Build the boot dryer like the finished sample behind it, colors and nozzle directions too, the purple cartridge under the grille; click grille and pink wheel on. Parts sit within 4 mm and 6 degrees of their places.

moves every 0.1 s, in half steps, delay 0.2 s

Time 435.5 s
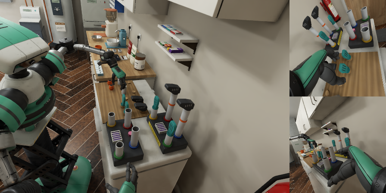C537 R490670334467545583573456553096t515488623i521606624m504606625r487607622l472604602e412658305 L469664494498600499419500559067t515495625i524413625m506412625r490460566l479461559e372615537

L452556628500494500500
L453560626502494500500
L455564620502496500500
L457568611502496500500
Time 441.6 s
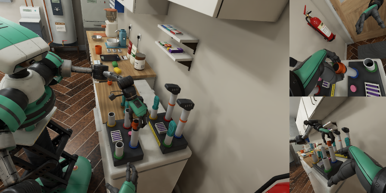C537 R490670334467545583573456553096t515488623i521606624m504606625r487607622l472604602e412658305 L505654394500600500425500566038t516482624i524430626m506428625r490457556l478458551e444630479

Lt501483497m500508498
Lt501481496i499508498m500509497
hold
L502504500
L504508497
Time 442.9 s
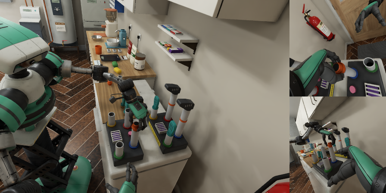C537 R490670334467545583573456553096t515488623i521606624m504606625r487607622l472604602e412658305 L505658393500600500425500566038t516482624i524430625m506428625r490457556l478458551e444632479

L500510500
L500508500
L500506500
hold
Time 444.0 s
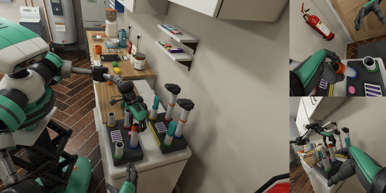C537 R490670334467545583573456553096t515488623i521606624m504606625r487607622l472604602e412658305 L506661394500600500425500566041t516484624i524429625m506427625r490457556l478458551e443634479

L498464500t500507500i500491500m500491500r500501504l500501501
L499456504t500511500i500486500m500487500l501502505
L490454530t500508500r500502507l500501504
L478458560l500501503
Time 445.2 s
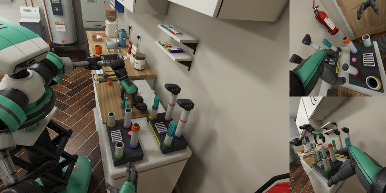C537 R490670334467545583573456553096t515488623i521606624m504606625r487607622l472604602e412658305 L490651436501600500422500563067t515495625i524412625m506412625r490459565l478460558e427633512

L451526636500496502500
L451528636500496502500
L451528634500496502500
L452528632
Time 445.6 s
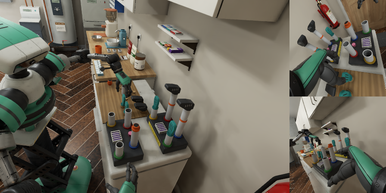C537 R490670334467545583573456553096t515488623i521606624m504606625r487607622l472604602e412658305 L480655463500600500421500561067t515494625i524412625m506412625r490460566l479460559e403630530

L452530630500496502500
L452532632500496500500
L452534632500496500500e408450493
L454534632500496502500e426468490
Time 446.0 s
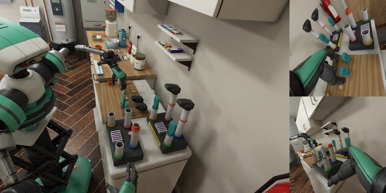C537 R490670334467545583573456553096t515488623i521606624m504606625r487607622l472604602e412658305 L470662490500600500419500559067t515494625i524412625m506412625r490460566l479460559e377618537

L454536632500496502500e442482490
L454538632502496502500
L454542630502496500500
L454544628500496500500
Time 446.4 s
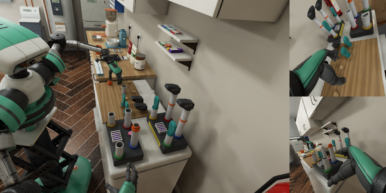C537 R490670334467545583573456553096t515488623i521606624m504606625r487607622l472604602e412658305 L461669517500600500417500556067t515494625i524412625m506412625r490460566l479460559e361610535

L454546628
L455550626502498502500
L457556619502496502500
L459560611
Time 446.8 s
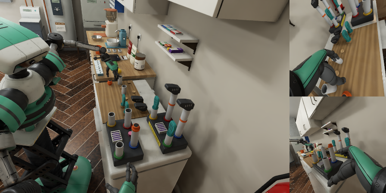C537 R490670334467545583573456553096t515488623i521606624m504606625r487607622l472604602e412658305 L451678544500600499416500554067t515494625i524412625m506412625r490460566l479460559e355610534

L470560583
L481554553
L492536525
L497518508
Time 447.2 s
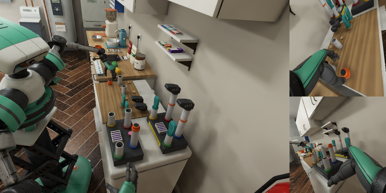C537 R490670334467545583573456553096t515488623i521606624m504606625r487607622l472604602e412658305 L443690564499600499415500552067t515494625i524412625m506412625r490460566l479460559e359615535

L500508500
hold
hold
hold
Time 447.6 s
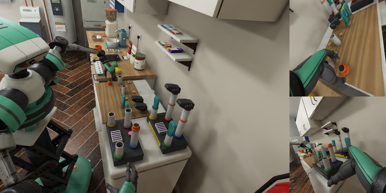C537 R490670334467545583573456553096t515488623i521606624m504606625r487607622l472604602e412658305 L443694566499600500415499552067t515494625i524412625m506412625r490460566l479460559e362616536

L502514498t500495500i500505500m500506500
L501530496500498498500t500489500i500511500m500511500
L501542496t500489500i500512500m500512500
L502540500t499489500i500511500m500511500
L500532500t499492500i500505500m500505500
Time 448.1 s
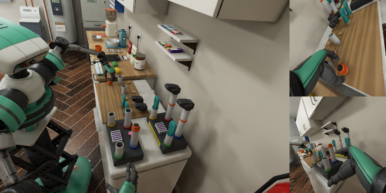C537 R490670334467545583573456553096t515488623i521606624m504606625r487607622l472604602e412658305 L443698565500600500414500552053t515488625i524420626m506420625r490460566l479460559e362617536

L500522500t500497500i500504500m500504500
L500512498t501494499i499505499m500504499
Lt503475493i498513497m500513496r500499498l500500498
Lt504459485i497520494m499519492r500500497
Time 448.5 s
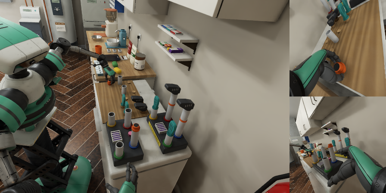C537 R490670334467545583573456553096t515488623i521606624m504606625r487607622l472604602e412658305 L443704565500600500414500552040t515482625i524427626m506427625r490460566l479460559e365619536

L498502502t504461486m499518493r500500497l501500497
Lt503465488i498519495m499519494r500500497
Lt502470491i498517496m500516495r500500497l501499498
L500500500t501477494i499513497m501513497r500500497l500500498
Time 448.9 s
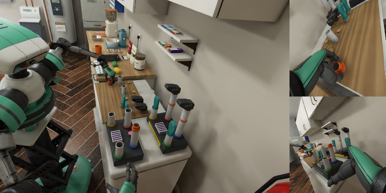C537 R490670334467545583573456553096t515488623i521606624m504606625r487607622l472604602e412658305 L443704565500600500414500552036t515479624i524428625m505428625r490460563l479460556e365619536

L500494500t500485497i499509499m501509498r500500497l500500498
L501484496t500489498i499507499m500507498l500500498
L509464477500502500500t500491498i499506499m500506498r500499497l500499498
L517446451t500493499i499504499m500504499l500499498
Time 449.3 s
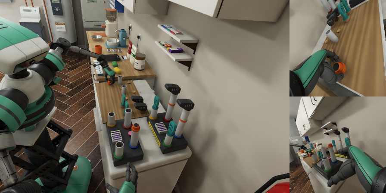C537 R490670334467545583573456553096t515488623i521606624m504606625r487607622l472604602e412658305 L443704565500600500414500552038t515481624i524428626m506428626r490460560l479460554e365619536

L527436421500502500500t500493499
L536434398500504500500t501488498i499506499m500506499r499498500
L542436385t501481496i499509498m500509497
L544440383500504500500t502477495i499510498m500510497r500498499
